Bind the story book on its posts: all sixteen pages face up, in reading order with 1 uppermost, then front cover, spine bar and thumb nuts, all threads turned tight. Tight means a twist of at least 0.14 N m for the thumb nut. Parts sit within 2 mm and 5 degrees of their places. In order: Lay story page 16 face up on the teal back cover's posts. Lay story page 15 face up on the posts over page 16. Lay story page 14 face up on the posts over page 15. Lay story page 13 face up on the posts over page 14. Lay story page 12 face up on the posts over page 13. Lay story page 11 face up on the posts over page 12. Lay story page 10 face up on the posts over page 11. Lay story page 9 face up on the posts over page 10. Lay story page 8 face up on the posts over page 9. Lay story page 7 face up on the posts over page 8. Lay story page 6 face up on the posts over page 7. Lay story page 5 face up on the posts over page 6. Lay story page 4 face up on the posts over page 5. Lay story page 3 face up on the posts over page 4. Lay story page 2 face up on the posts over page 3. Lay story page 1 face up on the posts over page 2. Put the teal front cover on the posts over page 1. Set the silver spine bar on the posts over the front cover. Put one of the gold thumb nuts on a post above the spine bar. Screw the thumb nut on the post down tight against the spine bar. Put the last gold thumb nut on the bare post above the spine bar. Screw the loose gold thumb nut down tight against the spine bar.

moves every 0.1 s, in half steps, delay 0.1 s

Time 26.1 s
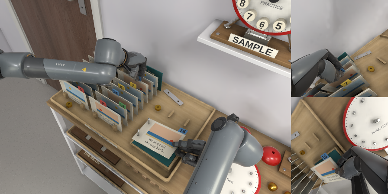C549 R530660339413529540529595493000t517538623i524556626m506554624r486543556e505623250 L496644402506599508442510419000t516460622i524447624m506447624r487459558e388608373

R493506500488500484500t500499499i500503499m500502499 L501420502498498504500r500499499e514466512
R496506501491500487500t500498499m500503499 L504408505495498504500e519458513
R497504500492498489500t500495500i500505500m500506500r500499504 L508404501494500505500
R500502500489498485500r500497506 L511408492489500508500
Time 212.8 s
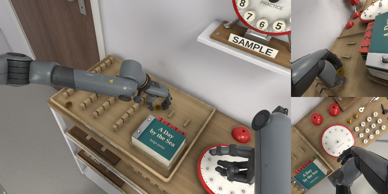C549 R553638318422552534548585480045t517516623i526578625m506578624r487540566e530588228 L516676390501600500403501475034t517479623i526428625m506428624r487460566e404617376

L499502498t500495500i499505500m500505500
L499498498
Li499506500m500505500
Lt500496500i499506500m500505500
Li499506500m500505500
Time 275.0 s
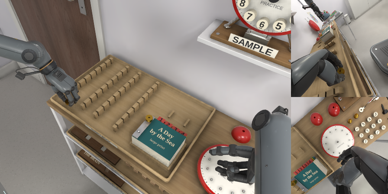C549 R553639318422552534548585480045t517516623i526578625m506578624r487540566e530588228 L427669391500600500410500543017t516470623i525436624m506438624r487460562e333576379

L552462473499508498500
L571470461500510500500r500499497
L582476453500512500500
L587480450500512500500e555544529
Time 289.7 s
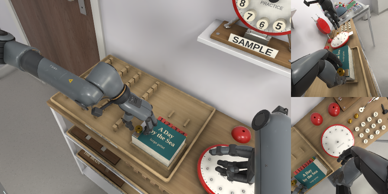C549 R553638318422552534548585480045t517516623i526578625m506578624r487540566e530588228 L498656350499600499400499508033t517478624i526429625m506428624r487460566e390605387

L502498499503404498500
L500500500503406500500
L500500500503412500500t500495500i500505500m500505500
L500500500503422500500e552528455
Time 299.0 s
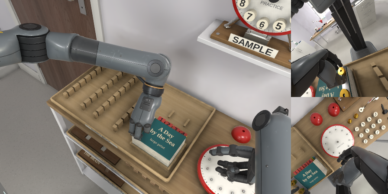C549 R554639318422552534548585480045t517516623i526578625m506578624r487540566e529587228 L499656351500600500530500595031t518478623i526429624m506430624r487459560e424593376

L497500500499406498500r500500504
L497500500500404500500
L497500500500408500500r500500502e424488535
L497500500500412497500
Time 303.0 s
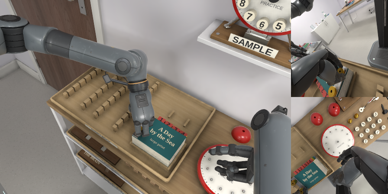C549 R553638318422552534548585480045t517516623i526578625m506578624r487540566e530588228 L498656351500600500487500599017t518469623i525436624m506436624r486458556e414594383

L505502496500582500500t498486495m500506498r500499500
L505502496500568500500t498489496i500504499m500505498
L505502496500550500500t499496499i500501499m500502499r500500501e546488465
L505502496500534500500t500501500i500499500m500500499r500501500
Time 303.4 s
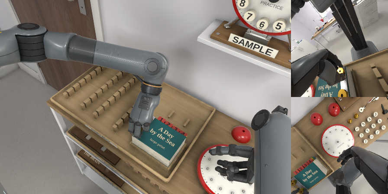C549 R553638318422552534548585480045t517516623i526578625m506578624r487540566e530588228 L498656351500600500538500592017t518469623i525436624m506436624r486457556e425593375

L505500496500518500500t500502500i500499500m500499500
L502500496500504500500t500502500i500499500m500498500
L500502497500490500500t499502500i500498500m500497500
L500502500500476500500t499506500i501494500m500495500r500500502
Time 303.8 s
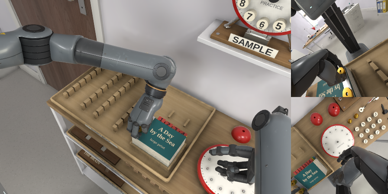C549 R554639318422552534548585480045t517516623i526578625m506578624r487540566e530588228 L498656351500600500552500586022t519472623i525434624m506435624r487458556e429591372

L500500500500460500500t498507500i501493500m500495500r500501505
L500500500500442500500i500496500r500500506
L498500501500424500500t499502500i500500501r500501505e435504547
L496500501500412500500r500501505
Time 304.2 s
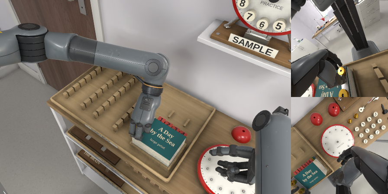C549 R554639318422552534548585480045t517516623i526578625m506578624r487540566e529587228 L499657351500600500517500599034t517479623i526427624m506429624r487459561e418593380

L497500500499408498500r500501504
L497500500499406498500e416496541
L497500500500408497500
L499502498502412499500r500500501
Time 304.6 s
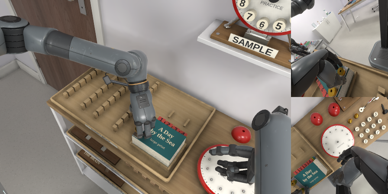C549 R553639318422552534548585480045t517516623i526578625m506578624r487540566e530588228 L498657351499600500457499590034t517479623i526429625m506429624r487460566e405593387

L499500498499416498500e445518510
L500500497499416498500
L499500498500412497500e465556488
L500498500502408499500
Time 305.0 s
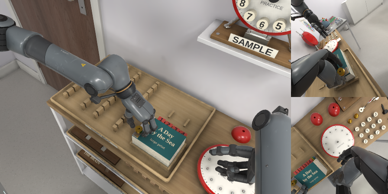C549 R553638318422552534548585480045t517516623i526578625m506578624r487540566e530588228 L498657351499600500411499545033t517479623i526429625m506429624r487460567e393595390

L500498500502406499500
L502498499502404499500
L502500499502404499500
L501500502502406499500i500502499
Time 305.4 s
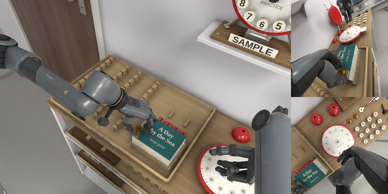C549 R553639318422552534548585480045t517516623i526578625m506578624r487540566e530588228 L498656350500600499405499468033t517479623i526429625m506429624r487460567e394613382

L500500500503414500500t500495500i499506499m500504500e554538456
L499500498503426500500i499505500
L500498500503444500500
L500500500501460502500t500496500i500504500m500504500
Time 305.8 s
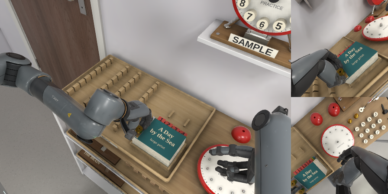C549 R553639318422552534548585480045t517516623i526578625m506578624r487540566e530588228 L498656350501600499440500420025t517475623i525434625m506432624r487460567e403620373

L499500498501478502500t500496500m500504501
L499500498501492502500i500502500
L500500500t500499500m500499500
Lt500495499i500503499m500501499r500500498
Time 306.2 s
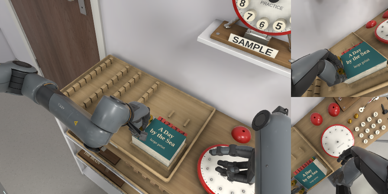C549 R553639318422552534548585480045t517516623i526578625m506578624r487540566e530588228 L498656350500600500452500412020t517472624i525436625m506435625r487460567e406621371

Lt501491497i500505498m500503497r500500497
L498500501500508500500t500493498i500504499m500503499
L498500501500518500500t500495498m500501499r500500497
L500500503500534500500t500494498i500504499m500502499r500500497e478482528
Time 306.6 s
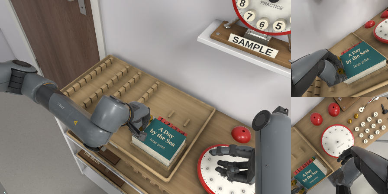C549 R554639318422552534548585480045t517516623i526578625m506578624r487540566e530588228 L498656350500600500448500414019t517471623i525437624m506436624r487460564e405621371

L500500503500550500500t500492498i500505499
L500500503500568500500t501491498r500500497
L500500503500584500500t501489497i500505498m500503499
L500500503500592500500t501487497i500505498r500500497e451450545
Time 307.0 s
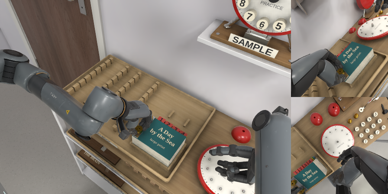C549 R553638318422552534548585480045t517516623i526578625m506578624r487540566e530588228 L498656350500600500417500444018t517471623i525438624m506436623r487460560e398617378

L500502503500594500500i500506498m500504499r500499497
L501502502498594501500t501486496
L502502503497596500500i499507498
L502502503497592500500r500499499
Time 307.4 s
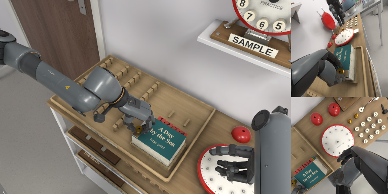C549 R553638318422552534548585480045t517516623i526578625m506578624r487540566e530588228 L498656350499600501401499511017t517471623i525438624m506437623r487459557e391605387

L502502503500588500500r500498499
L504502505500588500500
L505502504498588501500
L504502502498590501500
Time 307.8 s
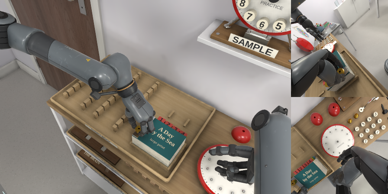C549 R553638318422552534548585480045t517516623i526578625m506578624r487540566e530588228 L497657351500600501429499571017t518471623i525437624m506437623r486457556e396592390

L506502501497594500500
L506502501498596501500
L504500499498596501500
L506500498498590501500t499487497
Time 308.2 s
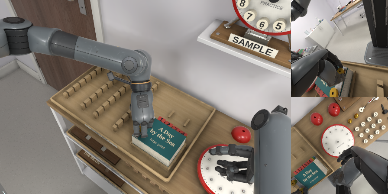C549 R553638318422552534548585480045t517516623i526578625m506578624r487540566e530588228 L498656351500600500501500600017t518470623i525437624m506437623r486457556e415594382

L506500498500578500500
L505500496500562500500t499492498i500505499m500502499
L505500496501544502500t500499500i500501500m500501500
L505500496501528502500t500501500i500499500m500499500e526488479
